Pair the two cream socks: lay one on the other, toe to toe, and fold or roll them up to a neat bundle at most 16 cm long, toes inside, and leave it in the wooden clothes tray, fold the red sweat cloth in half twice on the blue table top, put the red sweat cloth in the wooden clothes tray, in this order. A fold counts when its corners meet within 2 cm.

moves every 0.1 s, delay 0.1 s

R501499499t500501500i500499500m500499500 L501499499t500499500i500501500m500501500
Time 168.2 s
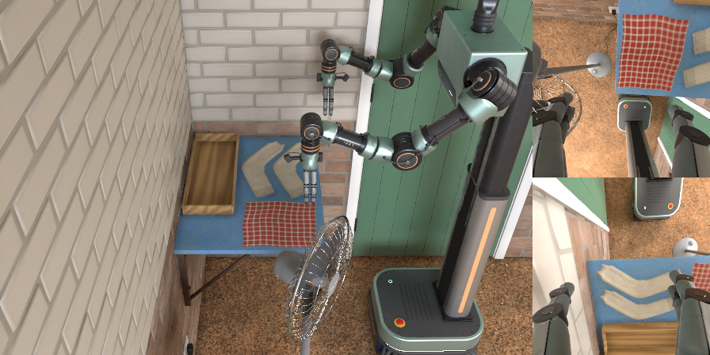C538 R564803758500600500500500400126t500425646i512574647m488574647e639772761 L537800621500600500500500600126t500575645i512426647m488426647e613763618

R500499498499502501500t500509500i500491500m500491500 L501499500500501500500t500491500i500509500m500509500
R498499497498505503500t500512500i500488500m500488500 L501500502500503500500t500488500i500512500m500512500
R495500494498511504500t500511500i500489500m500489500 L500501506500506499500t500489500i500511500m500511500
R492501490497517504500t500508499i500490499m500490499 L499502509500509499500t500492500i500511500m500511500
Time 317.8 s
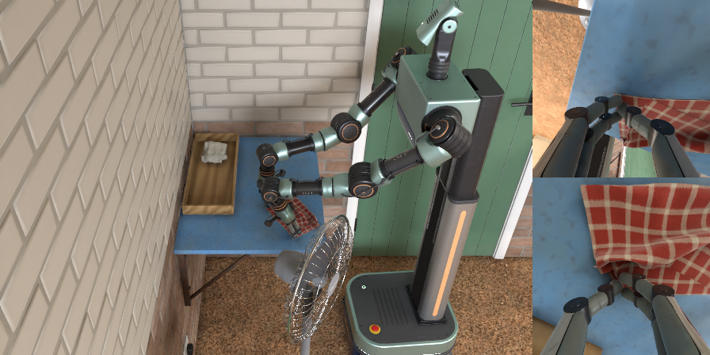C538 R503868675501600501561500420000t500493646i512506648m488507647e577793697 L527867633537593505456512589000t500503646i512494646m488497648e582794619

R503487502498500497500 L503487502502500497500
R503481502498500497500 L504481501501500497500i500507497m500511495
R505479502498500498500 L505479502501500497500
R504480501 L504480501
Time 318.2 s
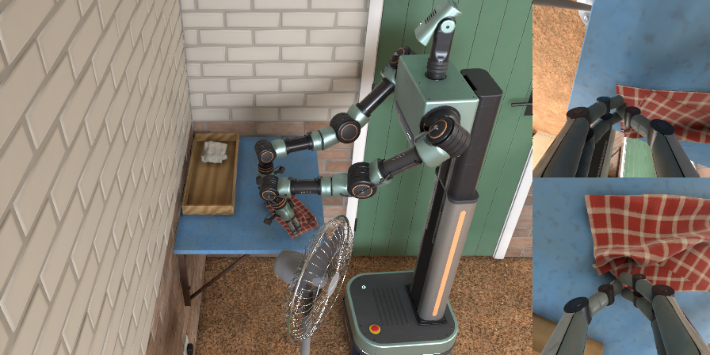C538 R503863676505600498561495421000t500493646i512506648m488506647e577794697 L528863634540591507457512589000t500502645i512495646m488497647e582794619

R503486501499500499500 L503486501500500499500t500503500i500499501m500499499
R502492500 L502492500t500504500i500498501m500498499
R501496501 L501496500
R501498500 Lt500500499i500500499m500500499
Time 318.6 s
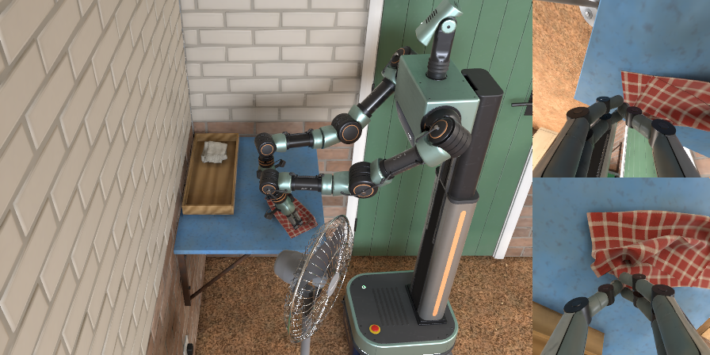C538 R504857676506600497560493421000t500493646i512506648m488506647e578795697 L529857634542591508457512589000t500505646i512495647m488496647e583794620

L502499500t500497499i500502499m500503499
hold
Lt500497499
L502499500503501501500t500500499i500500499m500500499
L502499500508503503500t500509500i500492500m500492500
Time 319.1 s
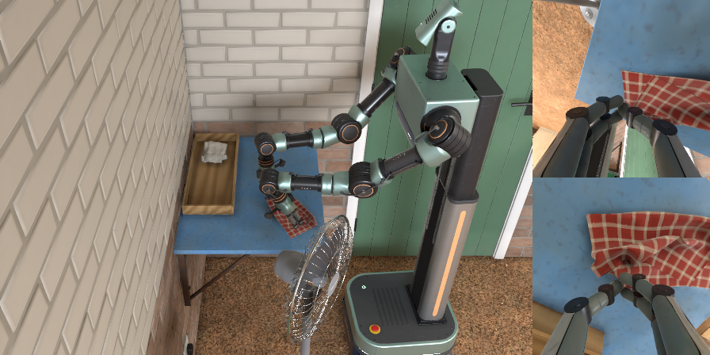C538 R504857676507600497560493421000t500493646i512506648m488506647e578794697 L529857634542591508457512589000t500504645i512495646m488496647e583794620

L502500499513507507500t500517501i500484501m500486500
L502500499517512512500t500518501i500482501m500485500
L503501500519517516500t500515500m500484500
L503501500519519519500t500508500i500493500
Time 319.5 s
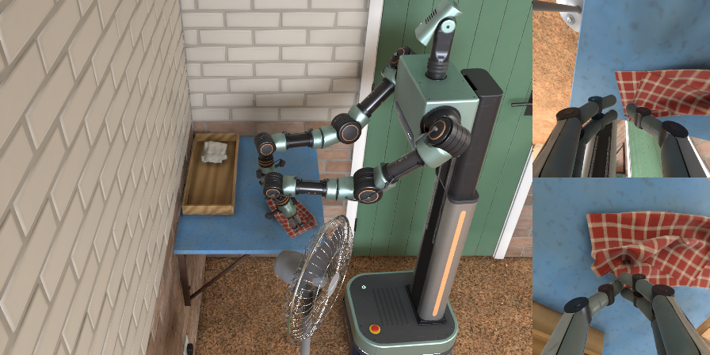C538 R504857676507600497560493421000t500493646i512506648m488506647e578794697 L529857634534592520466493594017t500518646i512482647m488485646e589800618

L502501501518519521500
L502502501516519522500
L503502501513519524500
L503501501510519525500
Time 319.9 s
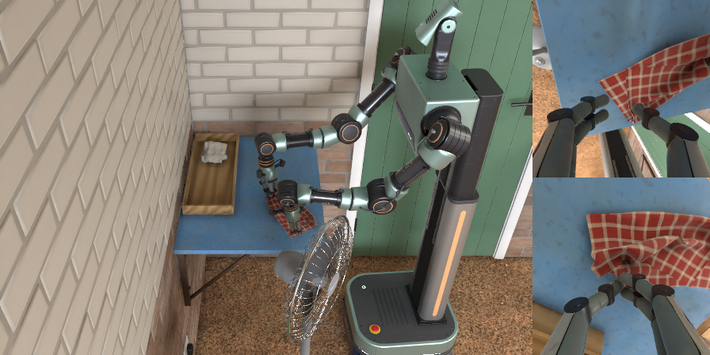C538 R504857676507600497560493421000t500493646i512506648m488506647e578794697 L529858635514592537500463593033t500526646i512476647m488475646e600809614

L503501501507518526500
L502501502504518527500
L503502502501518528500
L503502502499518528500
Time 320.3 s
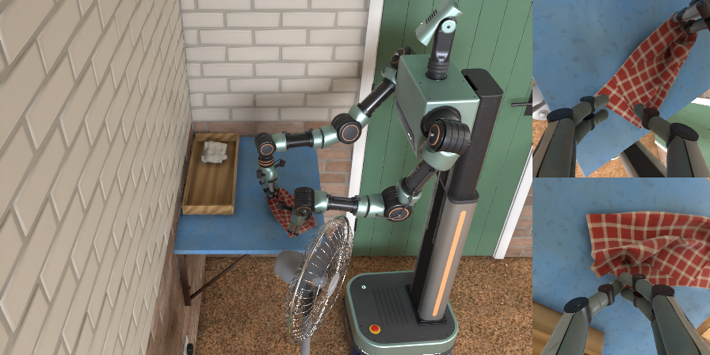C538 R504857676507600497560493421000t500493646i512506648m488506647e578794697 L529858636491588546540461583034t500526646i512475647m488475646e614815613

L503502502498517528500
L502502502497516528500
L502502502496516527500
L502501501495515524500
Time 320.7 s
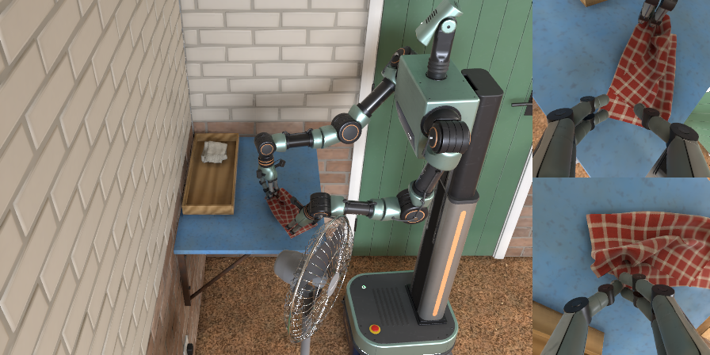C538 R504857676507600497560493421000t500493646i512506648m488506647e577794697 L529859637467581549571487569034t500526646i512475647m488475646e628819614

L502501501495512519500
L502501501495508513500
L501500501496505507500
hold
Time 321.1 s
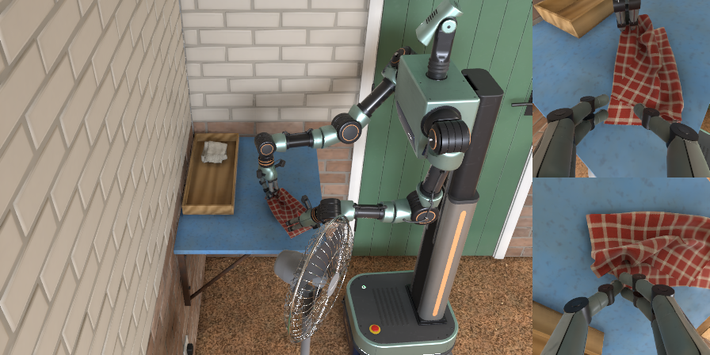C538 R504857676507600497560493421000t500493646i512506648m488506647e577794697 L529860637454573551582513555034t500526646i512475647m488475646e635819614

L501500500500500501500
L501500500
hold
hold
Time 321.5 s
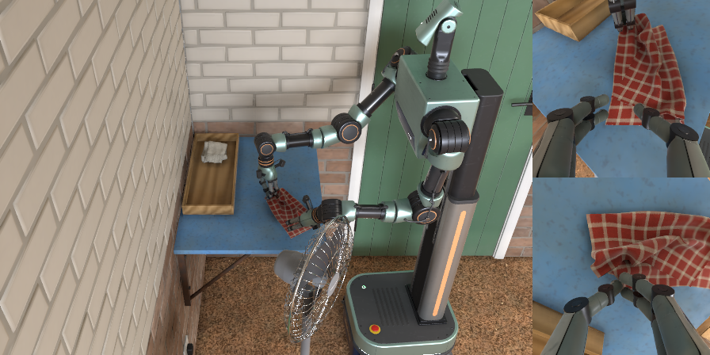C538 R504857676507600497560493421000t500493646i512506648m488506647e577794697 L529860637453573550583516554034t500526646i512475647m488475646e636819614

hold
L501501501499502499500
L502503501499504498500
L503506501498507498500
L503508501497509497500
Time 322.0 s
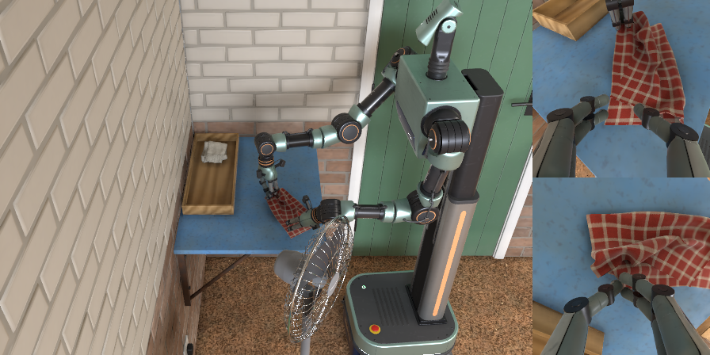C538 R504857676507600497560493421000t500493646i512506648m488506647e577794697 L529861637456574551584515551034t500526646i512475647m488475646e635819614

L503510501497508497500
L502510501497507498500
L502508501498504499500
L501506501499502499500
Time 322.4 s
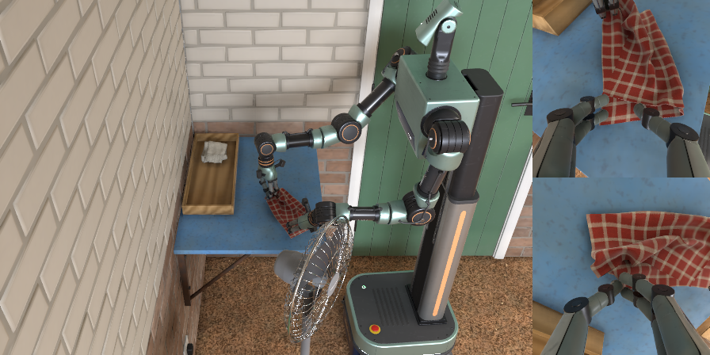C538 R504857676507600497560493421000t500493646i512506648m488506647e577794697 L530865638465577552590514540034t500526646i512475647m488475646e631819612

L501504501
L501502500
L501502500
hold
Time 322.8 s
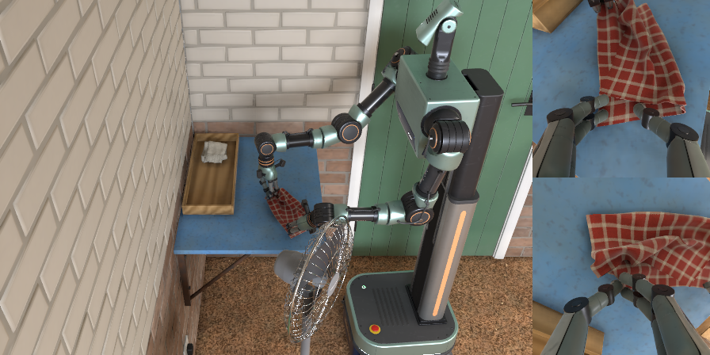C538 R504857676507600497560493421000t500493646i512506648m488506647e577794697 L530867638466578553591514538033t500525645i512475647m488475646e630819612

hold
L501502500500499501500t500496500i500505500m500504500
L501502500499499502500
Li500505500m500504500
L501502500499499503500t500496500i500506500m500504500
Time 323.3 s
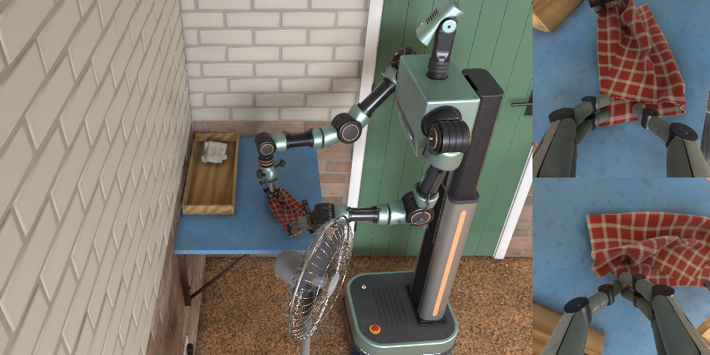C538 R504857676507600497560493421000t500493646i512506648m488506647e577794697 L531867638465578553591514539029t500524645i512478647m488477646e630819612

L501502500499499503500t500496500i500505500m500504500
L501502500498499503500t500496500i500505500m500504500
Lt500496500i500506499m500505500
L501502500499499502500t500496500
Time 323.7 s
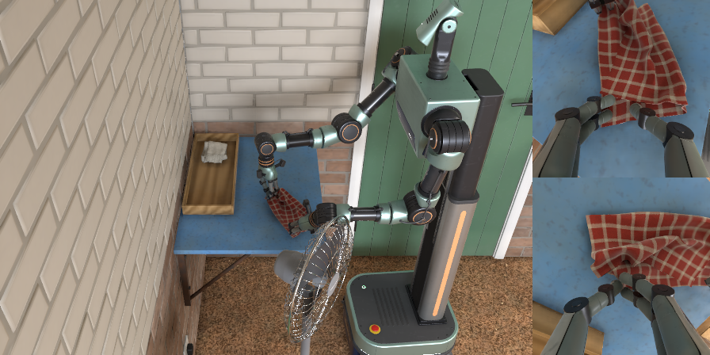C538 R504857676507600497560493421000t500493646i512506648m488506647e577794697 L531867638462577551590518540020t500520645i512484647m488481646e632819613

Lt500496501i500505500m500505500
Lt500496500i500504500m500505500
L502501500t500496500i500504500
Lt500495500i500505500m500505500
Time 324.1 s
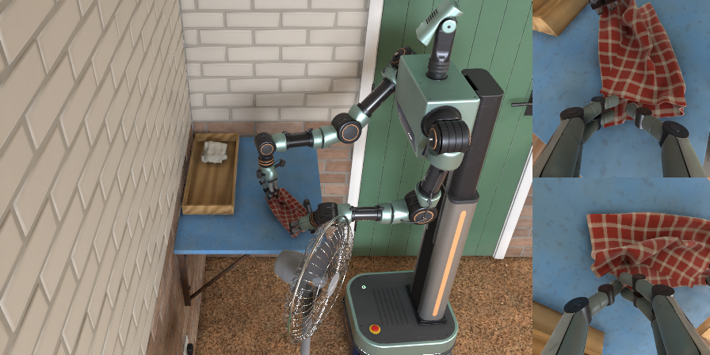C538 R504857676507600497560493421000t500493646i512506648m488506647e577794697 L530867638460577550589520540011t500515645i512490646m488484647e633819614

Lm500506499
Lt500496500i500505500m500506499
Lt500495500i500505500m500507499
Lt500495500i500505500
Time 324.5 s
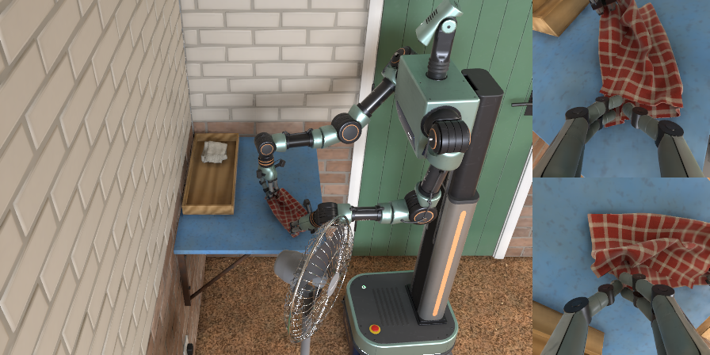C538 R504857676507600497560493421000t500493646i512506648m488506647e577794697 L530867638460577550589520540003t500510645i512494647m488486647e633819614

Lt500495500i500504500m500507499
Lt500495500m500507499
Lt500494500m500507499
Lm500508499
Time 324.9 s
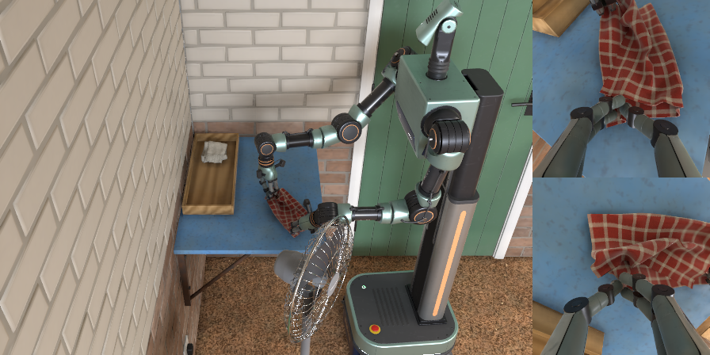C538 R504857676507600497560493421000t500493646i512506648m488506647e577794697 L530867638460577550589521540000t500506646i512497648m488488648e633819614

Lt500496499m500508499
Lm500509499
Lm500509498
Lm500510498
L503503501t500494498i500506498m500507497
L503501501500500498500t500490495i500509496m500510495
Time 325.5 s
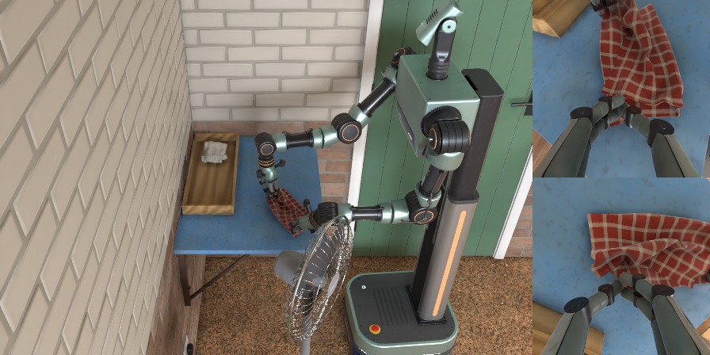C538 R504857676507600497560493421000t500493646i512506648m488506647e577794697 L530866638459576550589521540000t500504647i512496648m488491649e633819614

L503497501500501497500t500487493i500512494m500512494
L502490500500501496500m500511495
L501482498500501495500t500490495i500511495m500508497
L500479498500501494500t500494497i500508497m500505498
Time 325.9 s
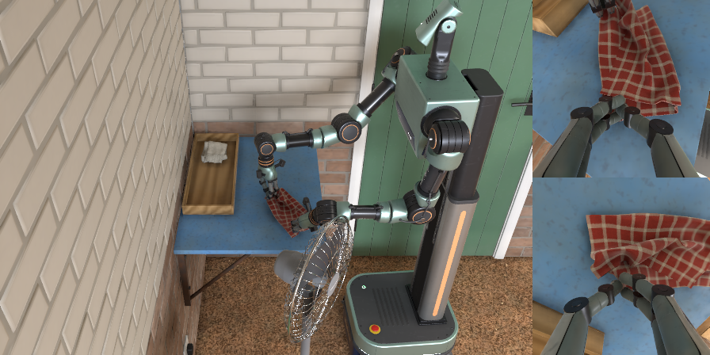C538 R504857676507600497560493421000t500493646i512506648m488506647e577794697 L531864638464578550590517539000t500501645i512497648m488495647e632819614

L500480498499501494500t500493496i500509496m500506497
L500485499499501496500t500491496i500510496m500507497
L501490500500501497500t500503500i500499499m500501500
Lm500500501
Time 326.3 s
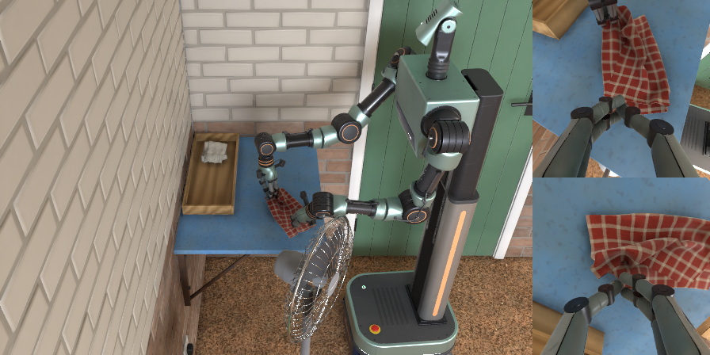C538 R504857676507600497560493421000t500493646i512506648m488506647e577794697 L530857637470581550592511538000t500502646i512497648m488495647e628819614

L501497500m500501500
Lm500500499
Li500501499m500501499
Lt500499499
hold
Li500502499m500502499
Lt500498499
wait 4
L501501500t500500499i500500499m500500499
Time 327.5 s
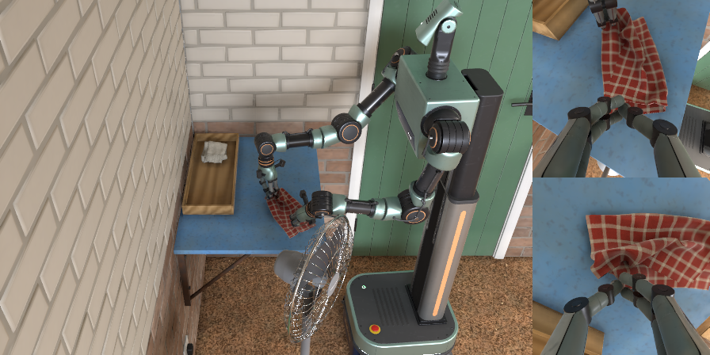C538 R504857676507600497560493421000t500493646i512506648m488506647e577794697 L530856637471581550592510538000t500504645i512496646m488496646e627818613

L500503501500500501500t500508500i500492500m500492500
L500505501500500502500t500517501i500485500m500485500
L500506501500499503500t500518501i500485500m500482501
L500507500500499503500t500514501i500486501
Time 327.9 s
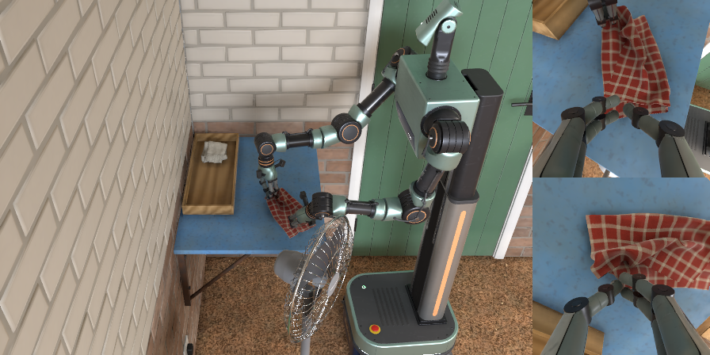C538 R504857676507600497560493421000t500493646i512506648m488506647e577794697 L530858637469581550592511538011t500515645i512487646m488487646e627819613

L500508500500500503500t500507500
L499508500501499504500i500495500
L499508501501499504500
L500508501500499503500m500499500
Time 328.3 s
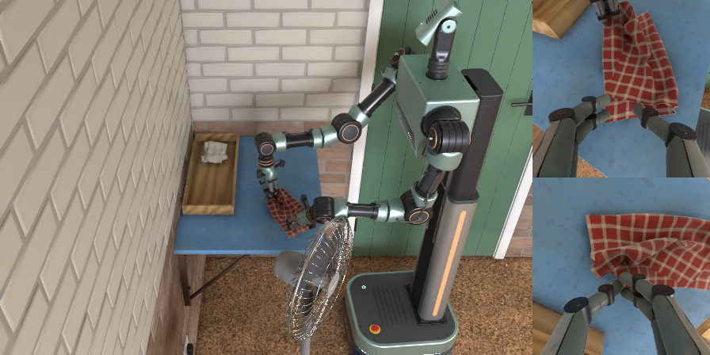C538 R504857676507600497560493421000t500493646i512506648m488506647e577794697 L529862637465579551591515539031t500525646i512477647m488477647e629819613

L500507500500500502500
L500506500500500501500
L500506500
L501506501
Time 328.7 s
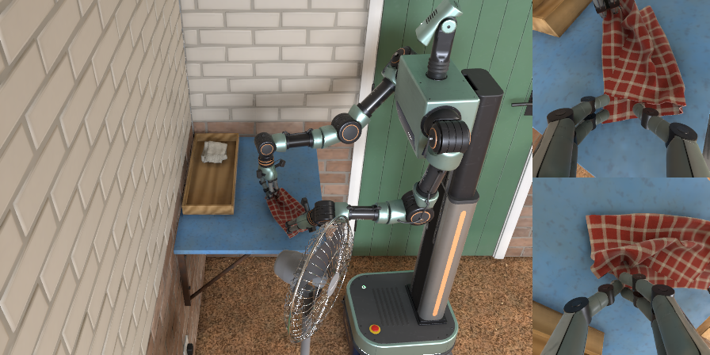C538 R504857676507600497560493421000t500493646i512506648m488506647e577794697 L529865637463578551590517539031t500525646i512476646m488476647e630819613

L501505500499500500500
L501504500
L501503500
hold
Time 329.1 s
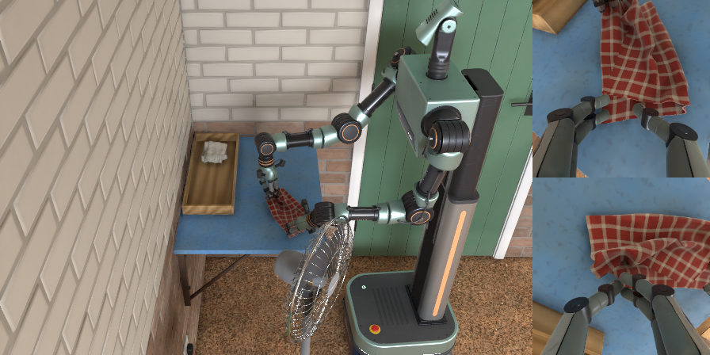C538 R504857676507600497560493421000t500493646i512506648m488506647e577794697 L529867637463578550590518539031t500524645i512476646m488476647e630819613

hold
L497502499498501496500t500501500
L494502497497502493500t500502501
L489501495495503493500
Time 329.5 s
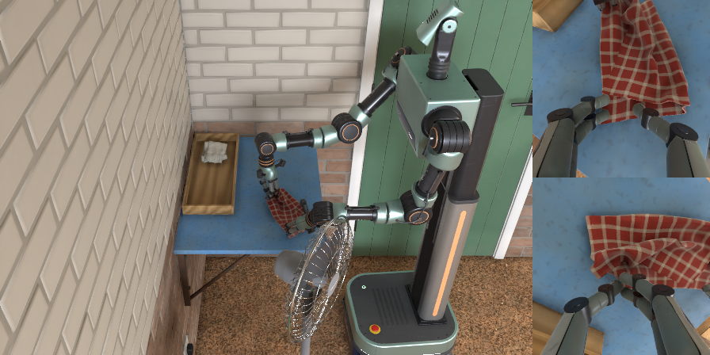C538 R504857676507600497560493421000t500493646i512506648m488506647e577794697 L528867637466580550591514538032t500525645i512476646m488476647e629819613

L486501493493503495500
L482501492492503496500
L480501491492504496500t500499500
L478502490491504495500t500498500
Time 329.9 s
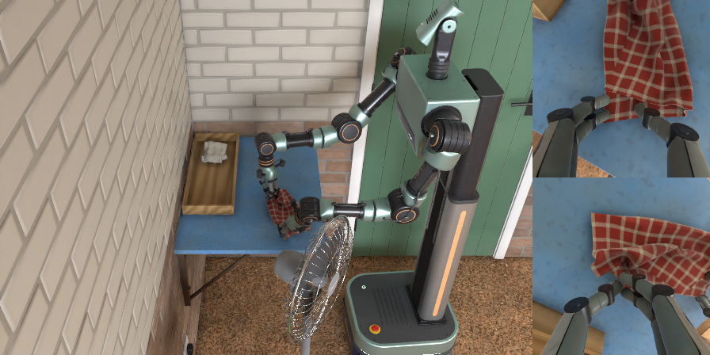C538 R504857676507600497560493421000t500493646i512506648m488506647e577794697 L522867634475586544594510533034t500527646i512476646m488476647e618817612

L476502490489504494500
L477502491486504493500t500497499
L478502492483503492500
L480502493481502492500
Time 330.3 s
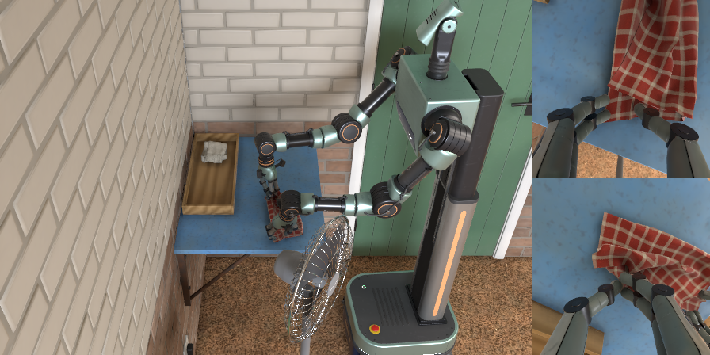C538 R504857676507600497560493421000t500493646i512506648m488506647e577794697 L512867630486594530596506526031t500526646i512476646m488478646e602810612

L483502495481502491500t500498500m500496501
L488502496481502491500
L492502497482502492500m500494501
Rm500490495 L497502498488502495500m500494502
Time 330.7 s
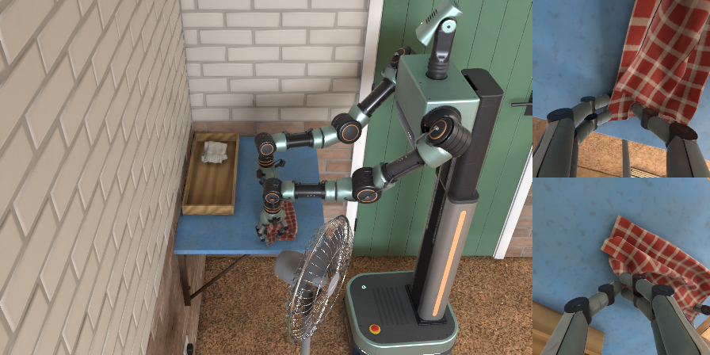C538 R504857676507600496560493421000t500493646i512506648m488506647e577794697 L505868628500600504598500522029t500524645i512476646m488479645e586798617

L500501498495501498500m500493502
Lt500501500i500498501
hold
Lm500494502
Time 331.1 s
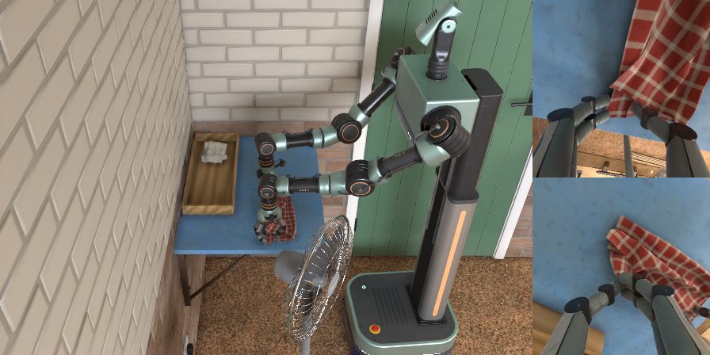C538 R504857676507600497560493421000t500493646i512506648m488506647e578794697 L505868628503600497598498521030t500524645i512477646m488477646e580791619

Li500498501
Li500497501
hold
Li500497502
L502502498t500496500i500503501m500502501
Lm500504500
Lt500496500i500505500m500505500
Lt500496500i500505500m500505500
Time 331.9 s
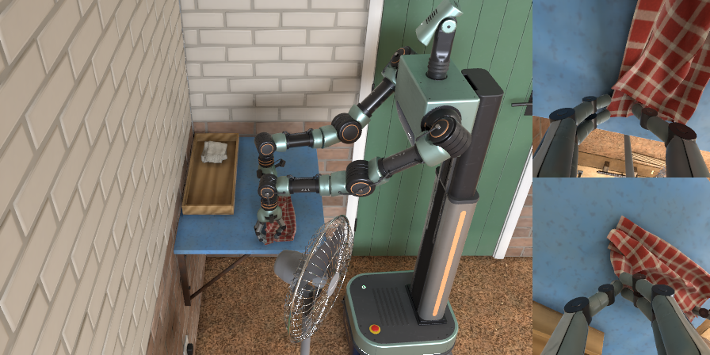C538 R504857676507600497560493421000t500493646i512506648m488506647e578794697 L504868628502600497598499521027t500522645i512479647m488478647e580791619

Lt500496500i500505500m500505500
Lt500496500i500505500m500505500
Lt500496500m500505500
Lt500496500i500504500m500504500
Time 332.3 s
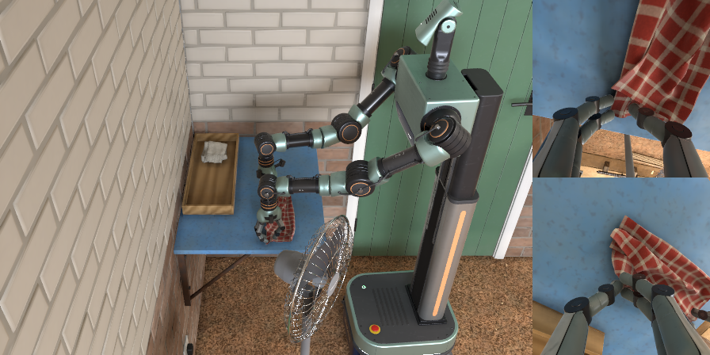C538 R504857676507600497560493421000t500493646i512506648m488506647e578794697 L504868628502600497598499521017t500518645i512483646m488484646e580791618

Lt500496500i500504500m500504500
Lt500496500i500504500m500504500
Lt500496500i500504500m500504500
Lt500496500i500504500m500504500
